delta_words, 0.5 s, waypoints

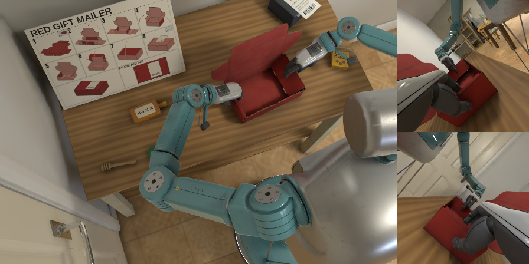R 313 1309 592, -39 90 -18, -81 -43 -41, 14, tips 16 28 123, 16 67 125, 7 46 66. L 128 1315 501, 23 96 12, -87 26 -41, 0, tips 16 -36 125, 18 -55 125, 6 -46 63. Base. Camera 2139, 1 96 29, 100 -1 0

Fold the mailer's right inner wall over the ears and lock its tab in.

R right 2 down 22 tipnear 1 tipright 1 open 1t500499501i499501500m500498503 L down 4 near 1 tipaway 0t503474490i503522489m500501500 B500500500
